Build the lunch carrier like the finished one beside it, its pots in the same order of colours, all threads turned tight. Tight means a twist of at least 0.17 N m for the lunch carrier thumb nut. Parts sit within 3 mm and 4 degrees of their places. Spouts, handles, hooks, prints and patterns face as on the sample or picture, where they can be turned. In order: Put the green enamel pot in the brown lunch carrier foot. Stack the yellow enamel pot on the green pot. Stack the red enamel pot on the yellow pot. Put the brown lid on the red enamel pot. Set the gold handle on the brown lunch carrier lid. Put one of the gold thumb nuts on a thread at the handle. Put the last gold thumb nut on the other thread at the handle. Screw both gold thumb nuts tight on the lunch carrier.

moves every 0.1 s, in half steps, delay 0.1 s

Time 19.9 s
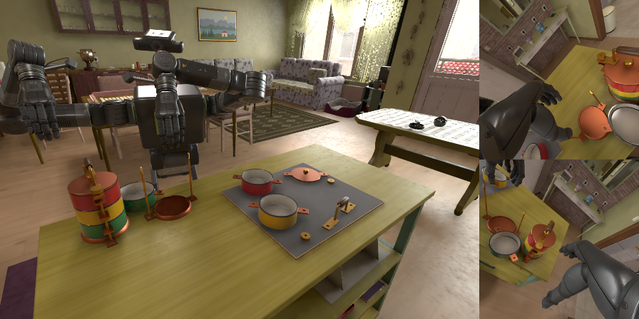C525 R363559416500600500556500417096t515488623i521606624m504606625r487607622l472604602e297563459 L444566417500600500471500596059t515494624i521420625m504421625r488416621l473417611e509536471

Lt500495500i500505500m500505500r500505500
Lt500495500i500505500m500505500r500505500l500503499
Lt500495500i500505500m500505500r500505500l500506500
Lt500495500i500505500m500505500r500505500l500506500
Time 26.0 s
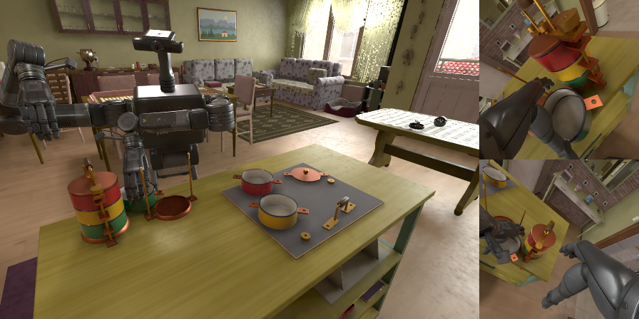C525 R363559416500600500556500417096t515488623i521606624m504606625r487607622l472604602e297563458 L411614422500600500469500595096t515532611i521375611m504374612r487374609l470379588e482559456

L502508502t500497503i500503503m500503503r500504503l501503504
L502518502t500495504i500505504m500505504r500505504l501505505
L499520504i500505504m500505504r500505504
L500516502t500497502i500506505m500505504r500505504l501504503
L502510502i500505504m500505504r500505504l500504504
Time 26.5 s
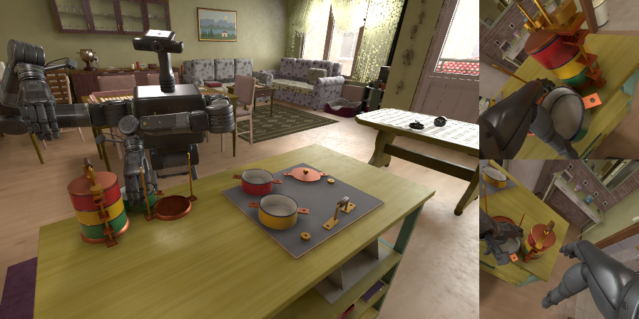C525 R363559416500600500556500417096t515488623i521606624m504606625r487607622l472604602e297563458 L410617422500600500469500595096t515528614i521379615m504379616r487379613l471383592e482560456

Lt500498500i500507504m500505503r500505504l500504503
Lt500497501i500503501m500506503r500506504l500504504
Lt500496502m500505503r500507504l500505503
Lt500498502m500505503r500507503l500505504
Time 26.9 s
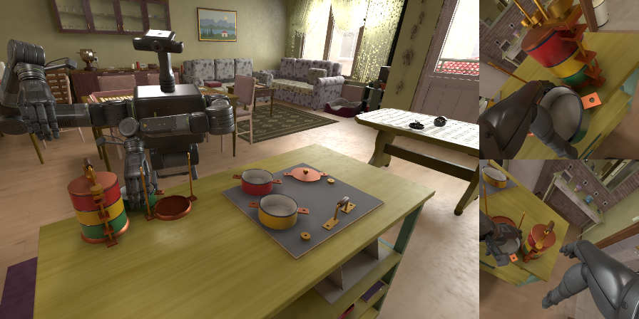C525 R363559416500600500556500417096t515488623i521606624m504606625r487607622l472604602e297563458 L411618422500600500469500595096t515525615i521384619m504385620r488385618l472388597e482561456

Lt500502499m500504503r500507502l500505504
Lm500505503r500506501l500505503
Lt500493503i500502501m500501500r500499500l500501501
Lt500481507i500508503m500502499
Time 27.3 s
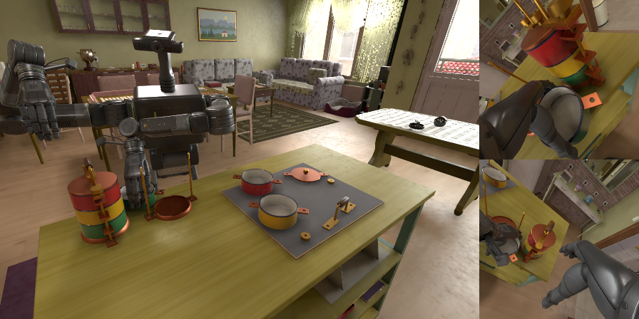C525 R363559416500600500556500417096t515488623i521606624m504606625r487607622l472604602e297563458 L411618422500600500469500595096t515525616i521384618m504390624r488394621l472395602e482561456

Lt500471508i500513504m500505499
Lt500474506i500515505m500510501r500504501
Lt500479504i499516505m500512502r500507502
Lm500513502
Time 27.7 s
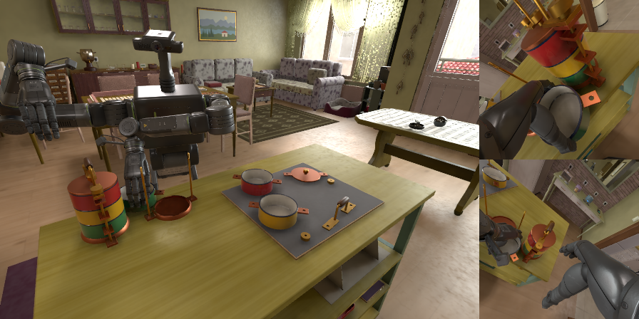C525 R363559416500600500556500417096t515488623i521606624m504606625r487607622l472604602e297563458 L411618422500600500469499595096t515515620i521385618m504387622r487391620l471394601e482561456

Lt498481504
L499498504
L499496504
L502490502
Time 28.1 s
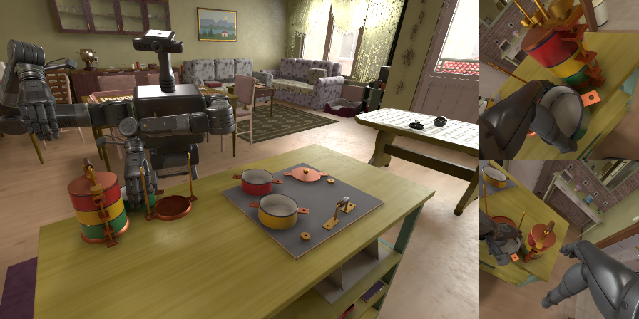C525 R363559416500600500556500417096t515488623i521606624m504606625r487607622l472604602e297563458 L410618422500600501469499595096t516516620i521386618m504388622r487392621l471394601e482561456

L502482502t496480504i500515506r501505501
L502476502
L502476502
L502480502t496481503i500517505
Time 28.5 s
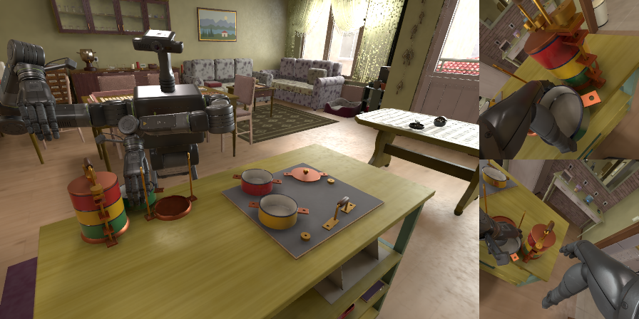C525 R363559416500600500556500417096t515488623i521606624m504606625r487607622l472604602e297563458 L410616422500600500469500595096t515516620i521385618m504388622r487392621l471394601e482560456

L502486502
hold
hold
Lt496483503m501513502r501506502
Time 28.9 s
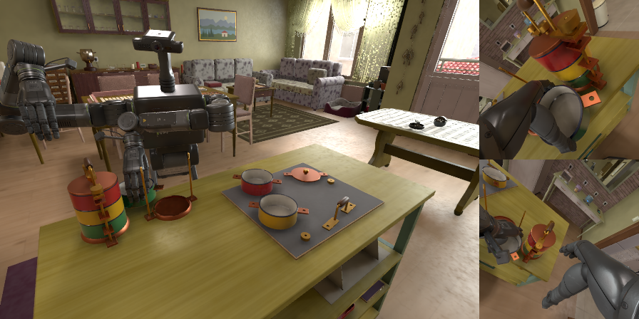C525 R363559416500600500556500417096t515488623i521606624m504606625r487607622l472604602e297563458 L410613422500600500469500595096t515515621i521386618m504388622r487392620l471394601e482559456

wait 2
L500490502
L500484502
L502478502
L502476502t496484503m500514502r501507502
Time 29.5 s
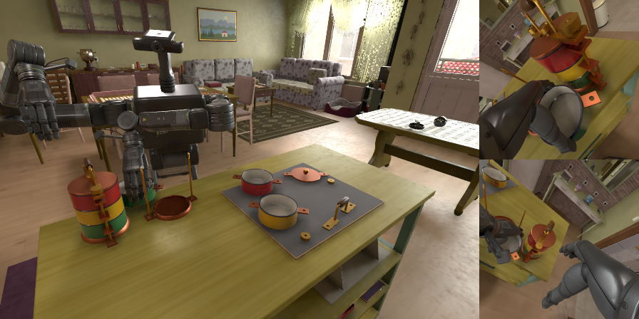C525 R363559416500600500556500417096t515488623i521606624m504606625r487607622l472604602e297563458 L410612422500600500469500595096t515516620i522386618m505388622r488392621l471394601e482558456

L502474502
L502476502
L502478502
L502482502
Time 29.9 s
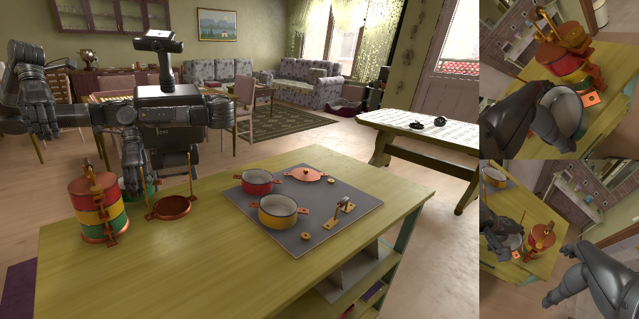C525 R363559416500600500556500417096t515488623i521606624m504606625r487607622l472604602e297563458 L410608422500600500469500595096t515516620i522386618m504388622r488392621l471394601e482556456

L502488502
L502492502t496485503i499517506r501507502
hold
hold
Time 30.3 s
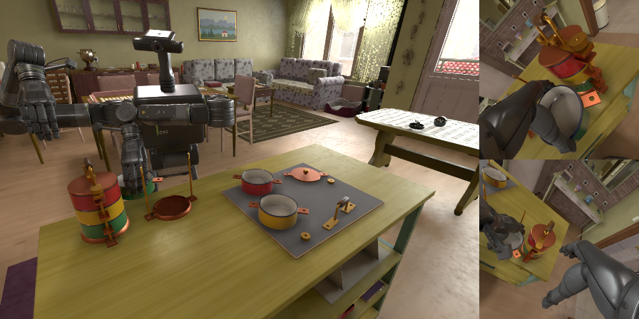C525 R363559416500600500556500417096t515488623i521606624m504606625r487607622l472604602e297563458 L410606422500600500469500595096t515516620i522386618m504388622r488392621l471394601e482555456

hold
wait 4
L501484504e497482504
L501466504e499460508
L502434502e497430516
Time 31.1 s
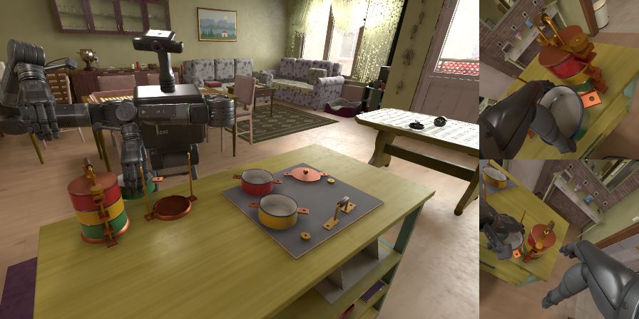C525 R363559416500600500556500417096t515488623i521606624m504606625r487607622l472604602e297563458 L411605422500600500469500595096t515516620i521386619m504388622r488392621l471394601e482554457

L504410503e496412524
L506390501e496402534
L510382500500496500500e494392546
L523382498500488500500e497404548
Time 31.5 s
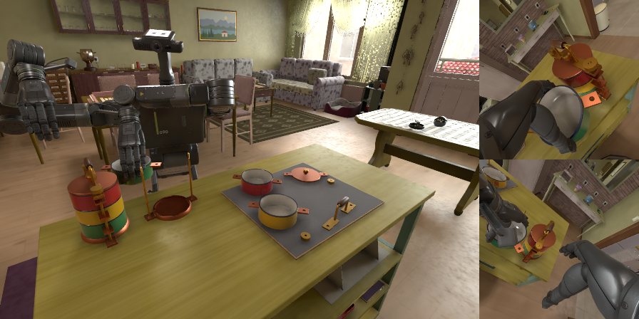C525 R363559416500600500556500417096t515488623i521606624m504606625r487607622l472604602e297563458 L411589422500600500469500595096t515516620i521386619m504388623r488392621l471394601e482538461

L538388495498478502500e499416549
L556418492500468502500e506438542
L567442488500462502500e510458532
L574468487500460500500t497485503i499518506m500514503r501508502e517482517
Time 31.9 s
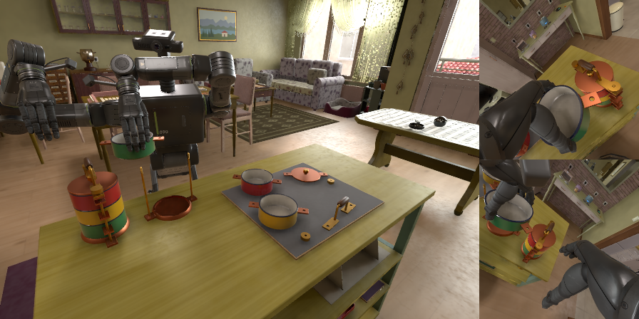C525 R363559416500600500556500417096t515488623i521606624m504606625r487607622l472604602e297563458 L418568420499600500456500590096t515516620i521386619m504388623r488392621l471394601e482520471

L574486487500460500500e517494507
L572502487500460500500e518500503
L567516488500462500500
L556542492500468500500
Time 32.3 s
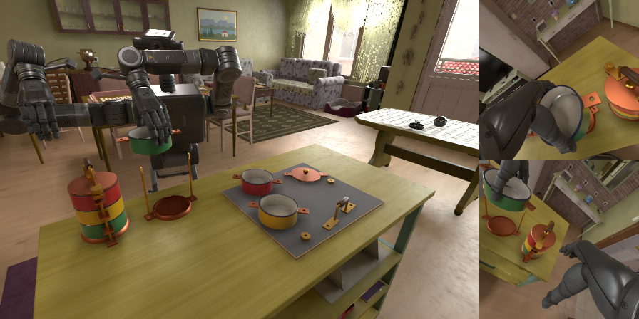C525 R363559416500600500556500417096t515488623i521606624m504606625r487607622l472604602e297563459 L433564417498600500432499573096t515516620i521386619m504388623r488392621l471394601e487518474

L540562495500476500500
L523566498500488500500
L510552500
L504528503500498500500
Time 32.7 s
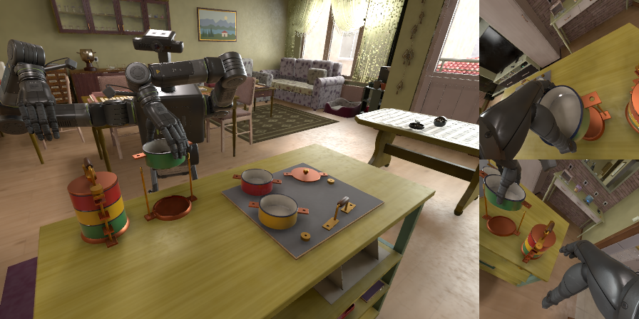C525 R363559416500600500556500417096t515488623i521606624m504606625r487607622l472604602e297563459 L441576415498600500420499560096t515516620i521386619m504388623r488392621l471394601e491523471

hold
hold
hold
L502498502
hold
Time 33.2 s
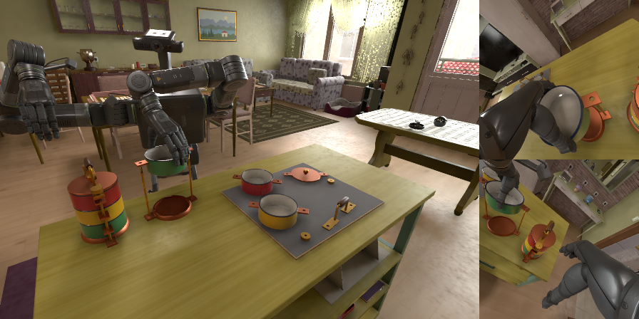C525 R363559416500600500556500417096t515488623i521606624m504606625r487607622l472604602e297563459 L442580415498600500420499560096t515516620i521386619m504388623r488392621l471394601e491524470

hold
L500502502498500500500
L500510502e496500499
L499514504e496500499
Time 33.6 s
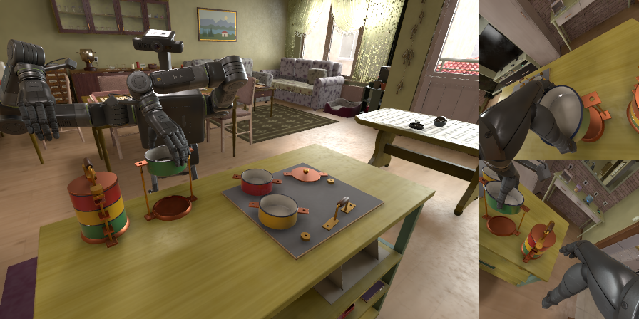C525 R363559416500600500556500417096t515488623i521606624m504606625r487607622l472604602e297563459 L442580415498600499420499560096t515516620i521386619m504388623r488392621l471394601e491525470

L502512502498500500500
L502508502
Lt498484503i498518505r501507502
hold
